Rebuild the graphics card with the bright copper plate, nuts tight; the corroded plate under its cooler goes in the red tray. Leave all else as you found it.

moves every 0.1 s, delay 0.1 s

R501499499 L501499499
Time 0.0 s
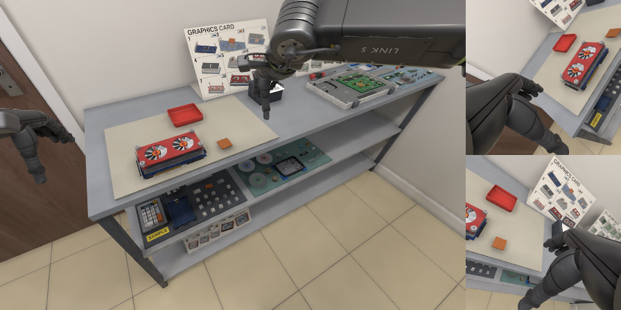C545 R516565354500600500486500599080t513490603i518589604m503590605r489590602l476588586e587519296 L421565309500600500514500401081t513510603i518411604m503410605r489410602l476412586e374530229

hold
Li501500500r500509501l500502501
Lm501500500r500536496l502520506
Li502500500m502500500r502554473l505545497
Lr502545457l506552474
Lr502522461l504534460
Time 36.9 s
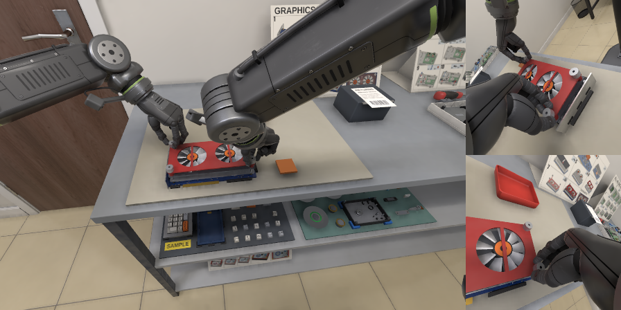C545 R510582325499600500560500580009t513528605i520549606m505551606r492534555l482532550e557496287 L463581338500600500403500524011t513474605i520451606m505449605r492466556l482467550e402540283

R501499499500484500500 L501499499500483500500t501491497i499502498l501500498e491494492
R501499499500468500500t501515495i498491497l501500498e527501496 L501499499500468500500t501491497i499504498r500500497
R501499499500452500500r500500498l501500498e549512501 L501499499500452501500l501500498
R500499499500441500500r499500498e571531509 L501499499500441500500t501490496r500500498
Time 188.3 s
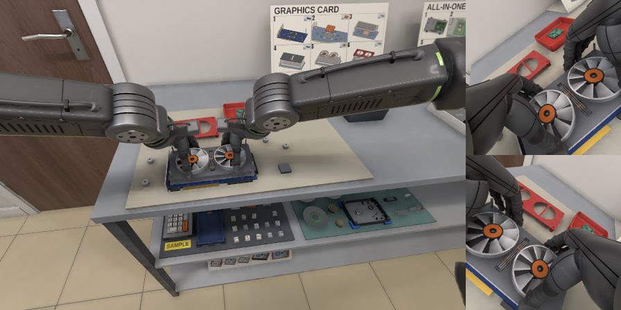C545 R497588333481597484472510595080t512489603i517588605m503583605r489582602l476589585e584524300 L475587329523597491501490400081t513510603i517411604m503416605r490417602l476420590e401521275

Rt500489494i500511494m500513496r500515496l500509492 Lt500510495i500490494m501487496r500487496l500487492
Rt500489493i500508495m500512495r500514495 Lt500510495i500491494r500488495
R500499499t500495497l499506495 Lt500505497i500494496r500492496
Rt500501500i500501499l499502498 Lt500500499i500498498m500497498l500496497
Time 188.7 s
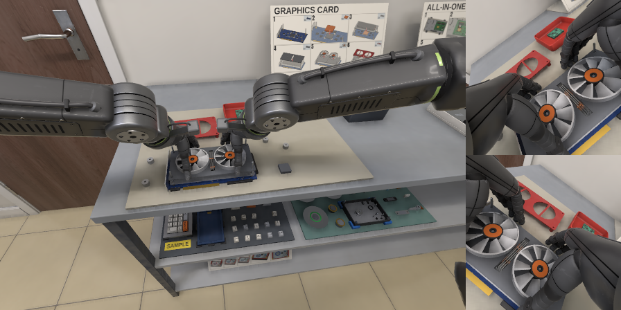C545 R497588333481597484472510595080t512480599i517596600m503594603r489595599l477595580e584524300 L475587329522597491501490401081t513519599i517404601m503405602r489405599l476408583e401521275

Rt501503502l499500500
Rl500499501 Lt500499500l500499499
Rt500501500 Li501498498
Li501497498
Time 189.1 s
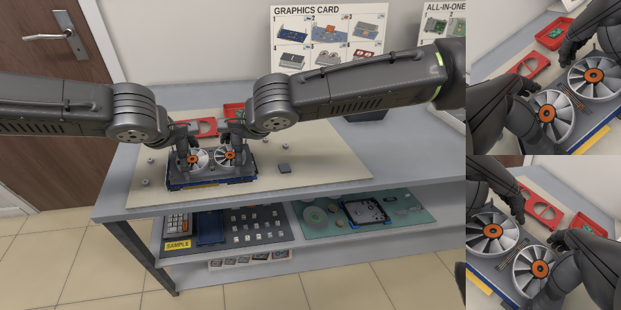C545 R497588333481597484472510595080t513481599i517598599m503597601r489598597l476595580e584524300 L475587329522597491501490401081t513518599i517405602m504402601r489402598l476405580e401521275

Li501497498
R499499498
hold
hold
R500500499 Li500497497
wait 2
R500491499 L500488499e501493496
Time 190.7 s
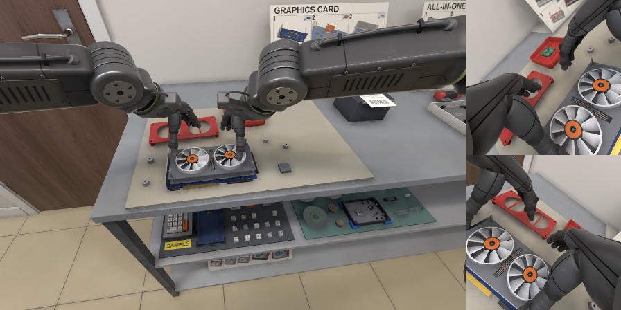C545 R499576332481597485471510595080t513482599i517598599m503597601r489598597l476596580e586520296 L472577338516598489469494405081t513519599i518406602m503402601r489402598l476405580e399523274

R524495499505493495500 L486499545510551504500e515540529
R531497499506492494500 L486500545510551504500e526537532
R536498499507492493500 L487501543510550503500e538531535
R539498499508491492500 L489503537509545503500
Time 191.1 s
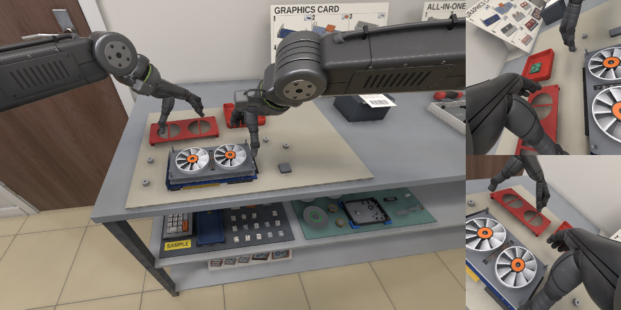C545 R506574333487599489465506593080t513482599i517598599m503597601r489598597l476596580e592520293 L467576353505600491424498436081t513519599i518406602m503402601r489402598l476405580e403536283

R539498499508490492500 L491505529508537502500
R536498499507491493500e525510481 L494511518506524501500
R530499498506493494500e520508483 L496516510503513501500
R519499498504495496500 L497514504
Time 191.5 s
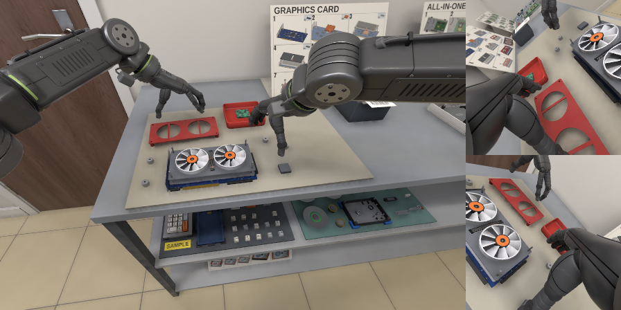C545 R518574333496600497456501590080t513482599i517598599m503597601r489598597l476596580e602524286 L464578364501600498403500474081t513519599i518406602m503402600r489402598l476405580e415543292

hold
R503499499 L499503500
hold
hold
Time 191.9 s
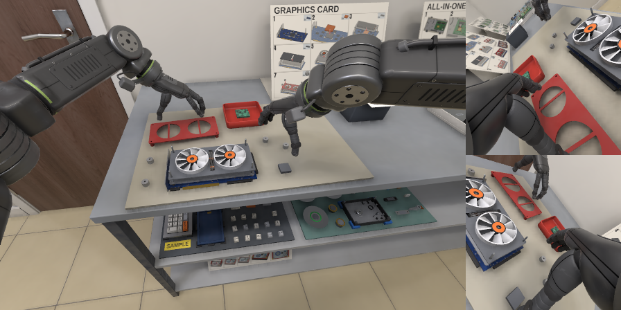C545 R523573333499600500452500588080t513482599i517598599m503597601r489598597l476596580e605525283 L463582365500600499402500479081t513519599i518406602m503402600r489402598l476405580e417545293

hold
Li500497498m500501500
Lt500498501i498499499m500514502r500507502l500501501
Lt500495503i497502501m500544492r500533501l500515507
Lt500493504i496504502m501554475r501557483l504548504
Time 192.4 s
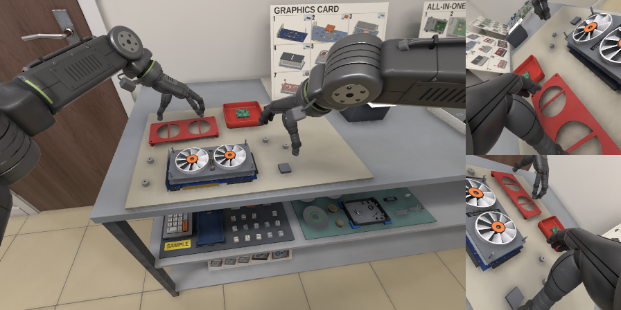C545 R524573333500600500452500588080t513482599i517598599m503597601r489598597l476596580e605525283 L463582365500600499402500479081t513518599i517407602m503410602r489406599l476405581e417545293

Lt500493503m502544465r502554461l506560481
Lr502531458l505545463
Lt500498501i499500500m501506486r501509473l502518468
Lm500502494
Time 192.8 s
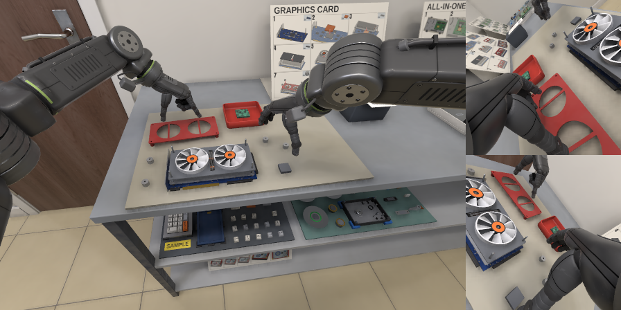C545 R524573333500600500452500588080t513482599i517598599m503597601r489598597l476596580e605525283 L463582365500600499402500479061t513510603i513412604m505462568r491466561l482468560e417545293

Lm500501495l501500498
Lr500500499l501500498
hold
Rt500501501i501497502m501499501r500492503l500498501
Rt500504503i502495504m501497503r500464501l501482509 Ll500500498
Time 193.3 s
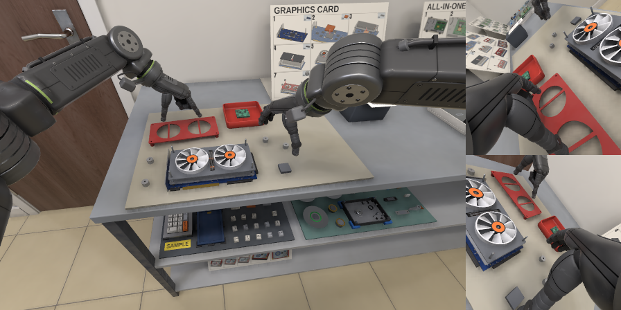C545 R524573333500600500452500588080t513482599i517598599m503597601r489598597l476596580e605525283 L463582365500600499402500479061t512511603i513411604m505463563r491466556l482468552e417545293

Rt500507505i502493505m502494504r502441480l504453504
Rt500507504m502493504r502447462l506441481
Ri501495502m501495502r503471462l505456463
Rt500502501l503482466
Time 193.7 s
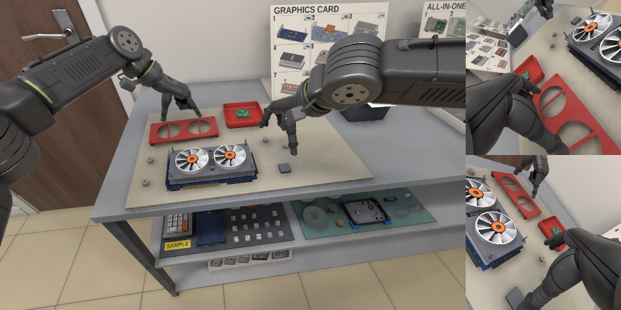C545 R524573333500600500452500588080t512487602i519591604m505592604r490541581l479551585e605525283 L463582365500600499402500479061t512510603i513411604m505463562r491466556l482468550e417545293

Rl500499484
Rr500499495l500501495
Rt500505501i500495500m500494500r500500495 L500501499t500495501i500505501
Rt500511501i500490500m500489500l501500498 L500503499t500491500i500510499
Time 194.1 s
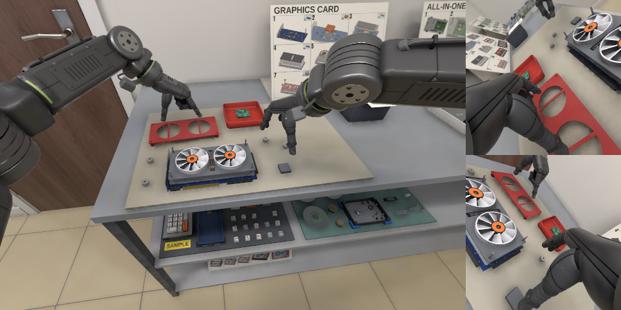C545 R524573333500600500452500588080t512489603i520587605m505590605r491534559l482533552e605525283 L463582365500600499402500479061t512510603i513411604m505463562r491466556l482468550e417545293

Rt500511501i500490500m500488500 L500505498t500489496i500511496
Rt500512500m500488500 L499506498t500487489i500512489
Rt500512500i500493499m500488500 L499507498t500488487i500511488
Rt500512500i500490500m500488500 L499507499t500490490i500510491
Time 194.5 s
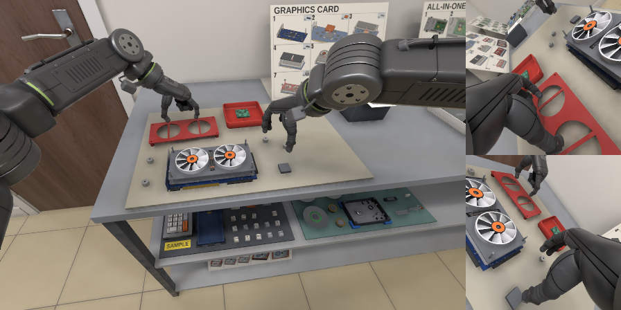C545 R524573333500600500452500588062t513501605i520576606m505577605r491534555l482533550e605525283 L463583365500600499402500479041t513498600i513425600m505463562r491466556l482468550e417546293

Rt500513500i500489500m500488500 L500507499t500494497i500500499
Rt500501500i500499500m500499500 L500507499t500497500i500501500m500500499r500500499l500500499
Rt500505500i500498500m500498500r500500499l500500499 L500507498t501497499i501503499m500501500l500499500
Rt500499500i500497500m500498500r500500501l500499500 L499507498t501496499i500503498m500500501
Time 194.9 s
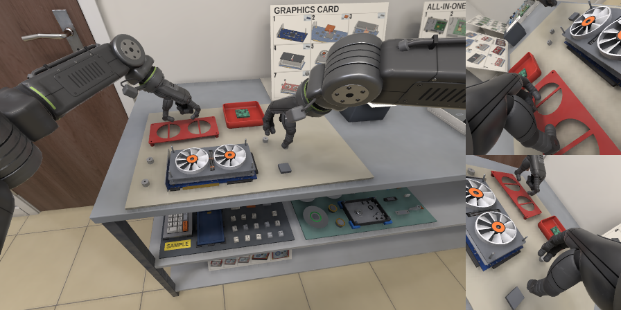C545 R524573333500600500452500588038t513514605i520566606m505564605r492534555l482533550e605525283 L463586365500600499402500479028t513488592i513431593m505463562r491466556l482468550e417547293

Rt500504500i500495500m500495500 L499508498i500502499m500500501
Rt500503500i500495500r500500501l500500501 L499508499t500500499i500501500
Rt500505499i500498499r500500499 L500508499t500499499i501504499m500500498r500500499l501500499
Rt500501500i500498500r500500499 L500508499t500501500i500501500m500500499r500500501l501501500
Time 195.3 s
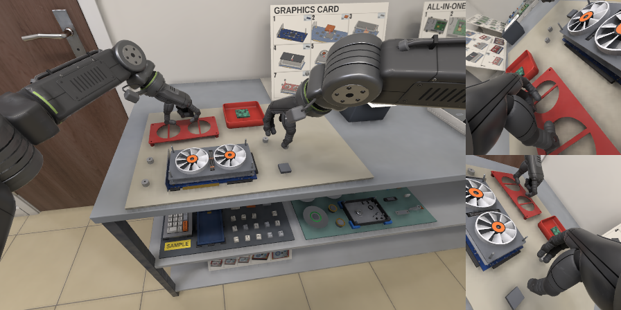C545 R524573333500600500452500588033t513516605i520562606m505562605r492533556l482532550e605525283 L463589365500600499402500479023t514485591i513435591m505464563r491466555l482467550e416549293

Rt500503500i500498500m500498500 L500509499t500499500i500503500r501500500
Rt500506499i500495500m500496499r500501498l500500498 L500510499i500500501m500500501r500500501
Rt500500501i501500500m501500500r500500501l501500500 L499510498i500502500
Rt500498500i500501500m500501500r500500501 L500510498i500499500
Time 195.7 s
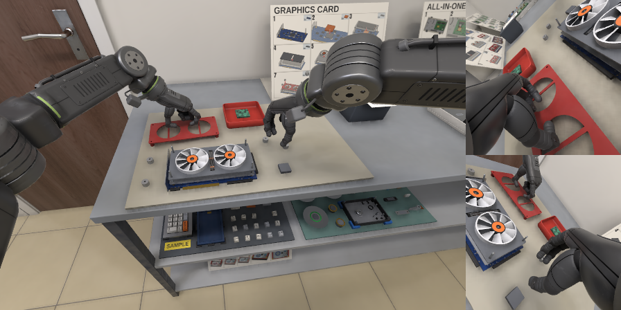C545 R524573333500600500452500588027t513520604i520559605m505559605r492534555l482533550e605525283 L463592365500600499402500479021t513484590i514438591m505464562r492466555l483468550e416550293

Rl500500501 L499508499t501496500i501506500
Lt501490500i501506500
L500502499t501492500
Lt500498499i500502499m500500499r500500499l500500499
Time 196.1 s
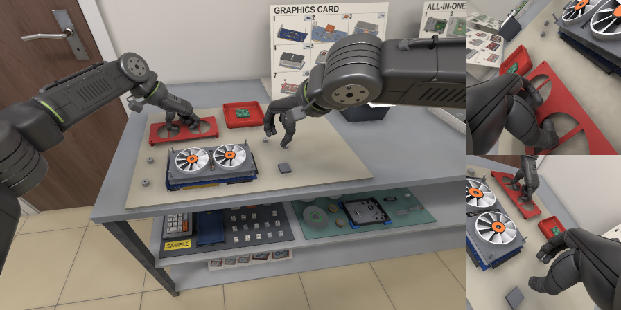C545 R524573333500600500452500588029t513518604i520560605m505560605r492534556l482533550e605525283 L463594365500600499402500479016t514481591i514442592m505464563r492466556l482468550e416552293

Lt500498498i500504498m500500497r500500497l500500498
Lt500496498i501505498
Li501505498m500500497l501500498
Lt501495499i501505499m500500497r500500498l501500498
